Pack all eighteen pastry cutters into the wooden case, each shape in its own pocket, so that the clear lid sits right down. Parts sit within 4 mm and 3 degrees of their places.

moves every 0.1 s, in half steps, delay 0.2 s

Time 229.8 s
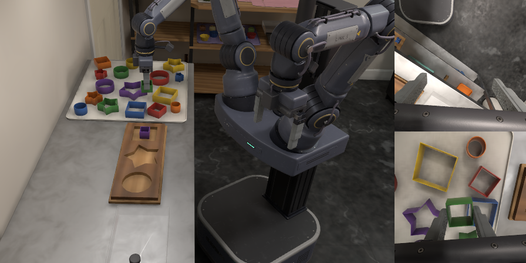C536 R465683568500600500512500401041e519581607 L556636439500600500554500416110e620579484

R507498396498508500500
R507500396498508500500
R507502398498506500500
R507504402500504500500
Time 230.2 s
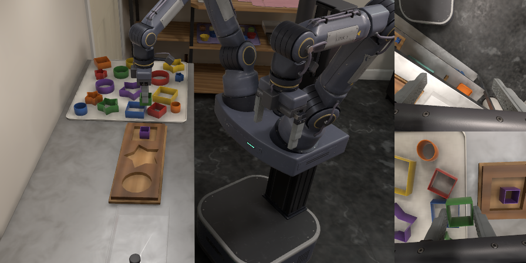C536 R467683545500600501506501400041e513583596 L556636439500600500554500416110e620579484

R506510412500504500500
R505516426498504502500
R503520454
R502520476
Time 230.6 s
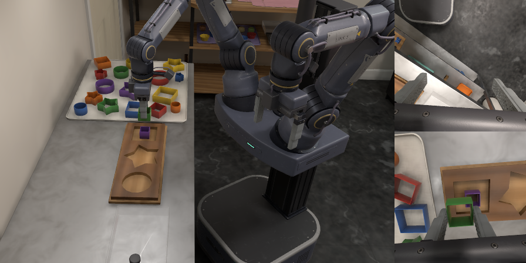C536 R468685524500600501502501400041e507587582 L556636439500600500554500416110e620579484

R501514492
R502504500500500500500
hold
hold
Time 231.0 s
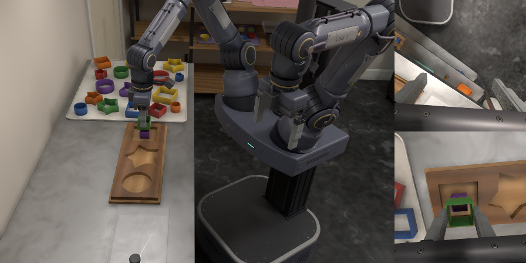C536 R468688519500600500501500400041e505589576 L556636439500600500554500416110e621579484

hold
hold
hold
R500500504
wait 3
R502506502
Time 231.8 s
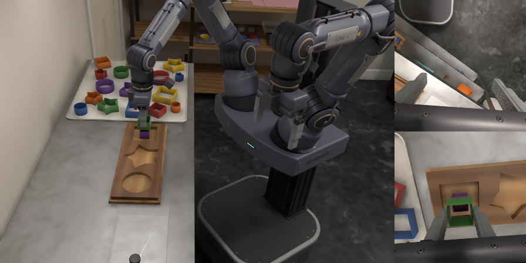C536 R468688520500600500501500400041e505589576 L556636439500600500554500416110e620579484

R502514502
R500520502
R500522500
R502522502
R502524502
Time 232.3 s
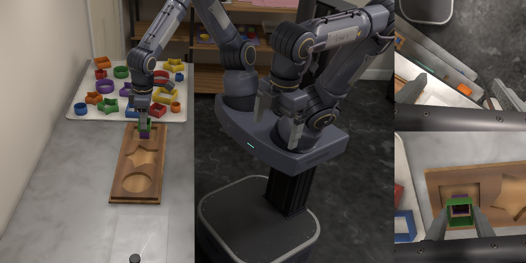C536 R468691520500600500501500400041e504590575 L556636439500600500554500416110e620579484

R500524502
R500520502
R502514502
R502510500
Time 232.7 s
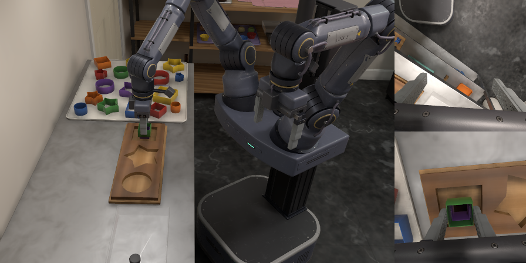C536 R468697520500600500501500400041e503591573 L556636439500600500554500416110e620579484

hold
hold
R500498502
hold
L502498502
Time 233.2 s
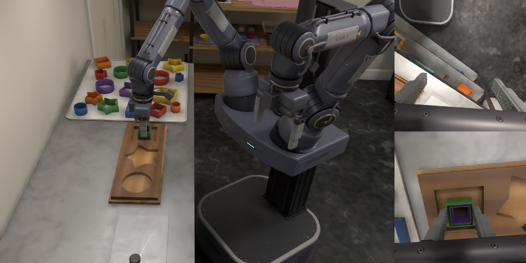C536 R468699520500600500501500400041e502592572 L556636439500600500554500416110e620579484

hold
R502500500500500500510
R502500500500500500509
hold
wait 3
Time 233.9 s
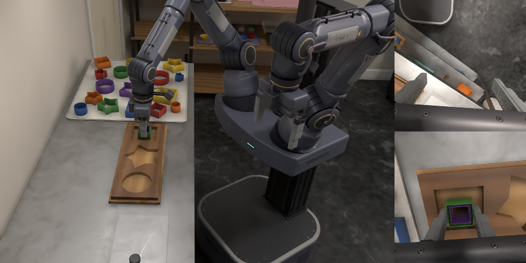C536 R468699520500600500501500400043e502592572 L556636439500600500554500416110e621579484

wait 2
R502484502
R502468504500502500500
R503454512500506500500
R506446528500512500500
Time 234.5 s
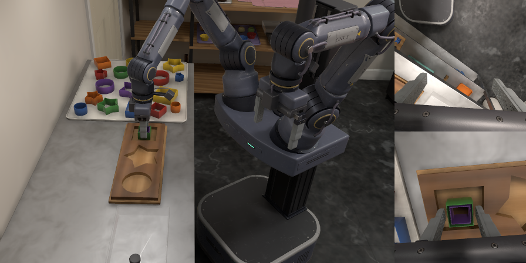C536 R468698520500600500501500400050e502592572 L556636439500600500554500416110e621579484

R512454555500520500500
R517468579500528500515
R518484587500534498500
R516496583500534498500
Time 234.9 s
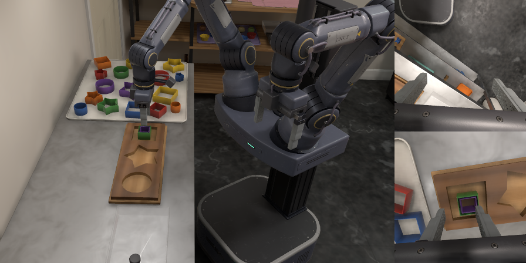C536 R469688526500600500492500400050e508587580 L556636439500600500554500416110e621579484

R516504585500534500500
R518512585500532500500
R515522573500526500500
R512532557500520500500
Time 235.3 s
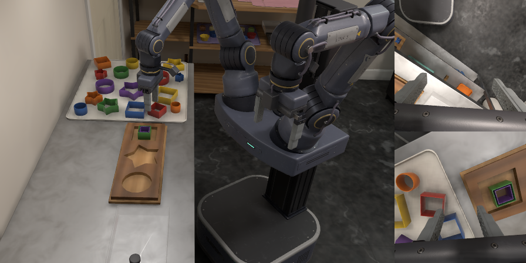C536 R473686544500600500467500405062e515582593 L556636439500600500554500416110e620579484

R508532535502514500500
R505526514502508500500
R504514506
hold
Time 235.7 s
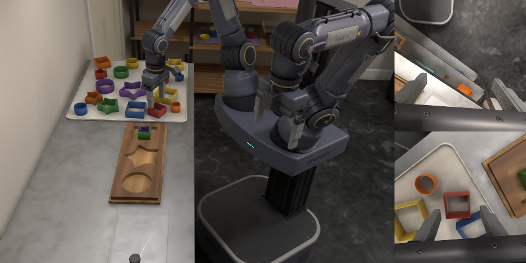C536 R475692556500600500453500412065e517581597 L556636439500600500554500416110e620579484

hold
hold
R500514502
R502528504498502500500
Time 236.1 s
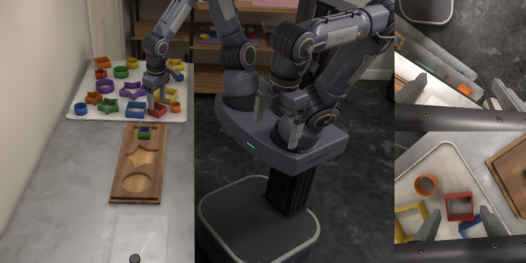C536 R476694557500600500452500413065e516581597 L556636439500600500554500416110e620579484

R502532504
R502524502
R502514502
hold
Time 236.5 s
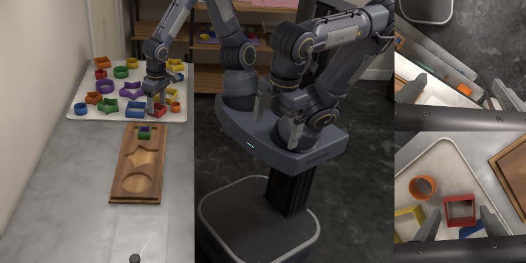C536 R476700558500600500451500413065e513582594 L556636439500600500554500416110e620579484

hold
hold
R500498500500500500480
hold
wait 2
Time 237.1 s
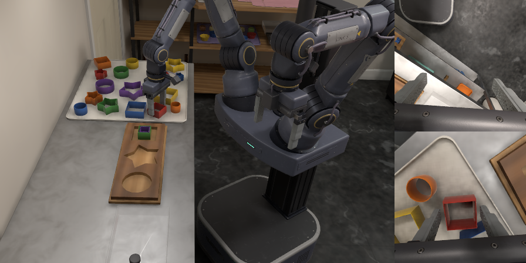C536 R476701558500600500451500413065e512583593 L556636439500600500554500416110e620579484

hold
hold
hold
hold
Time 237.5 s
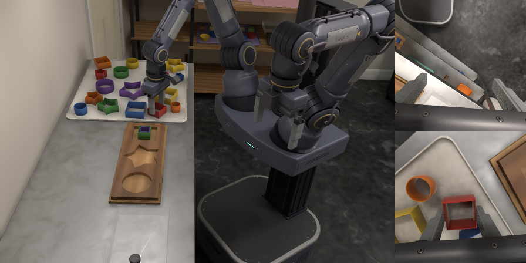C536 R475701558500600500451500413050e512583593 L556636439500600500554500416110e620579484

R502500502500500500494
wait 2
R502482502
R502464500
R500442498500498502500
R499430490500494500500
R493442459500484500500
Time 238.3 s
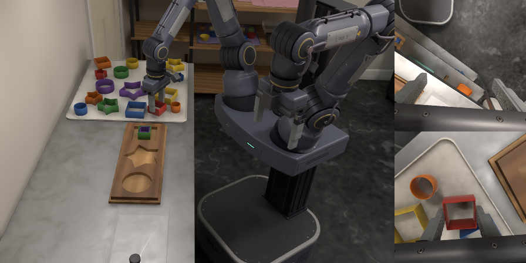C536 R476697558500600500451500413050e515582596 L556636439500600500554500416110e620579484

R487464427500474500500
R486482413502468500500
R486492415500464500500
R485498421500464500500
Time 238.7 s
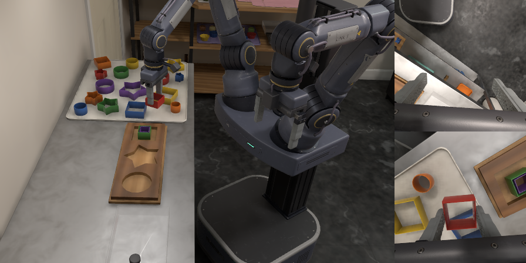C536 R474686549500600500461500408050e517581596 L556636439500600500554500416110e620579484

R485500421498464500500
R487506425498468500500
R487510433498476502500
R491512453500484502500
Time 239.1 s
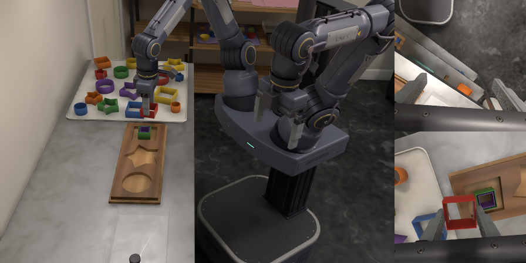C536 R470685531500600500487501401050e510585584 L556636439500600500554500416110e620579484

R496514474500490500500
R499510490
hold
hold
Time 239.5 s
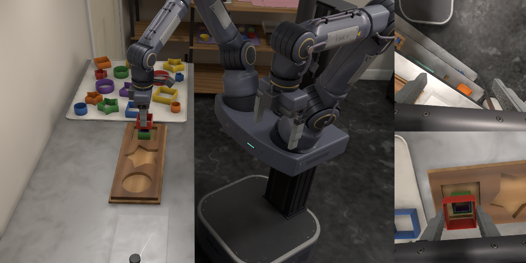C536 R468688520500600500501500400050e506589576 L556636439500600500554500416110e621579484

hold
R500508500
R500516500
R500520502
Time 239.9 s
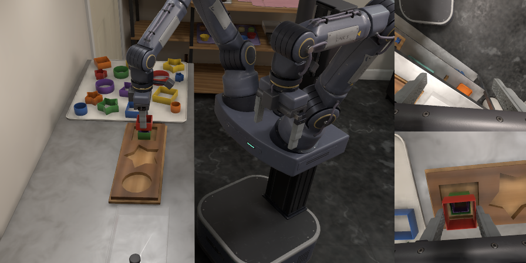C536 R468688520500600500501500400050e506589575 L556636439500600500554500416110e621579484

R502520502
R502524502
R502526502
R500524502
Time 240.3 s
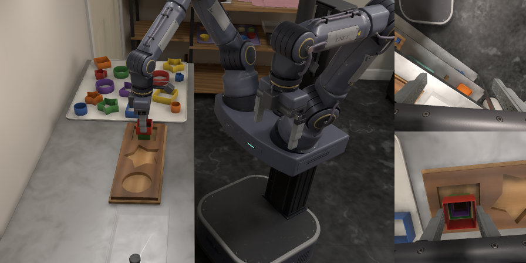C536 R468693519500600500501500400050e504590574 L556636439500600500554500416110e621579484

R500518502
R502514502
R502510502
hold
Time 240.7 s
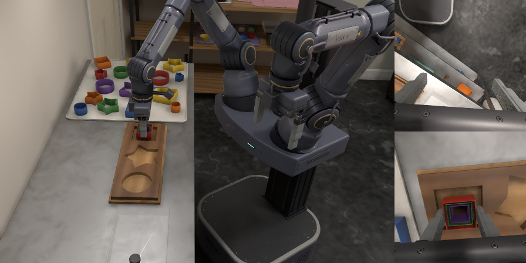C536 R468698519500600500501500400050e503592572 L556636439500600500554500416110e621579484

R500502502
hold
hold
R500498502500500500500
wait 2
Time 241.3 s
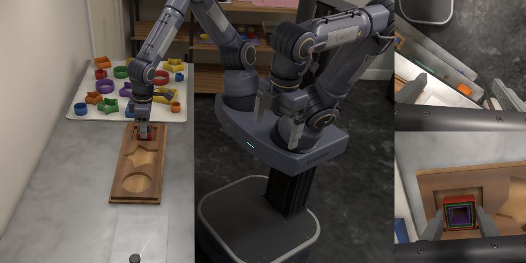C536 R468699519500600500501500400050e502592571 L556636439500600500554500416110e620579484

hold
R502500500500500500510
R502500500500500500509
hold
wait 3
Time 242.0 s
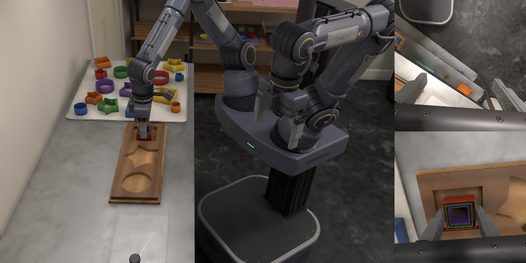C536 R468699519500600500501500400050e502592571 L556636439500600500554500416110e621579484

hold
hold
R500482502500500502500
R500462504
R495442516500498500500
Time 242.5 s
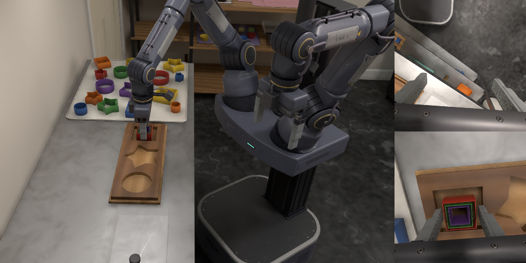C536 R468699519500600500501500400059e502592571 L556636439500600500554500416110e621579484

R488434533500496500500
R474444562500494500500
R462462586500494500515
R455480597500492500500
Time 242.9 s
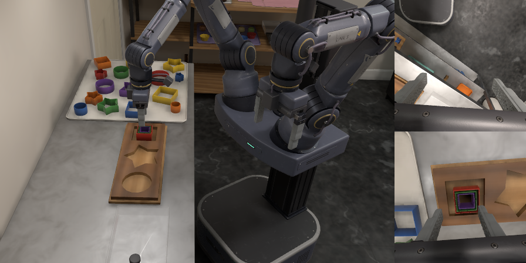C536 R466686524500600500503500400059e506588577 L556636439500600500554500416110e621579484

R453492599500490500500
R455498601500490500500
R455498601500490500500
R453498603502490500500
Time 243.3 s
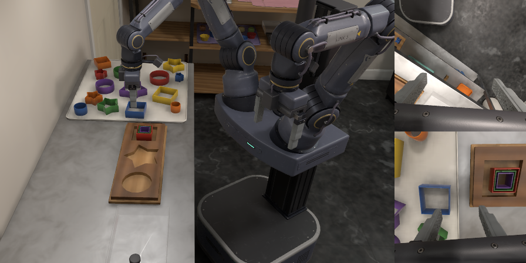C536 R456683545500600500509500400069e507586590 L556636439500600500554500416110e620579484

R453498603502488500500
R455500601500488500500
R455500601500488500500
R453500603500488500500
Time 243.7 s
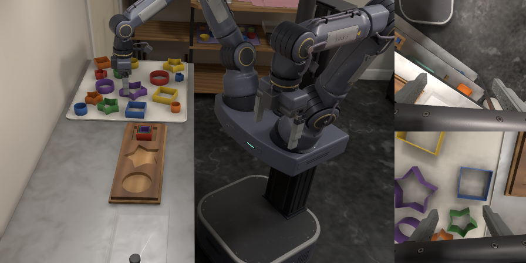C536 R446683567500600500518500402074e507586598 L556636439500600500554500416110e620579484

R453498601500488502500
R455498601502486502500
R455498599502486500500
R455498597500488500500
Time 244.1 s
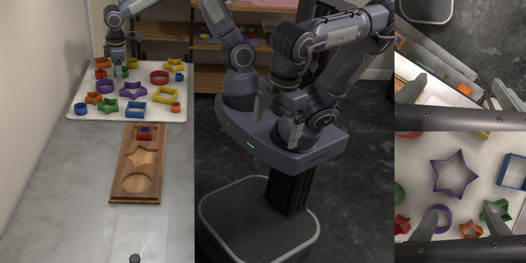C536 R435683589500600499527499404074e504589604 L556636439500600500554500416110e620579484

R455500603500488500500
R455500601500488502500
R455500601502490502500
R455498599502490500500
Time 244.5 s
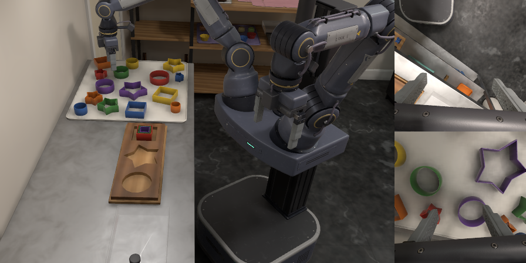C536 R425683611500600499536499407074e499594609 L556636439500600500554500416110e620579484

R455500599500490500500
R455508597500490502500
R455516597500492502500
R464530580502494502500
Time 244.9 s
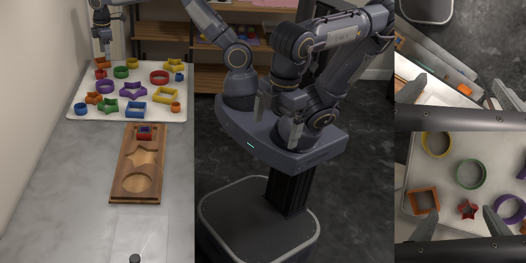C536 R415683632500600499543499410074e490603615 L556636439500600500554500416110e620579484

R474542560502494500500
R486542535
R495534516500498502500
R500516502
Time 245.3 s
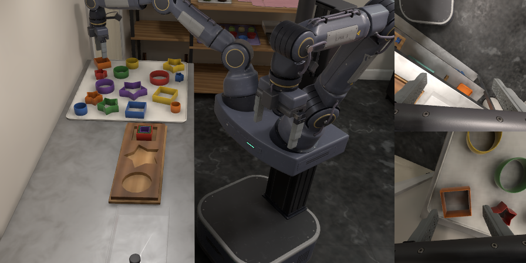C536 R408691648501600500548499412074e481619622 L556636440500600500554500416110e620579484

hold
hold
hold
hold
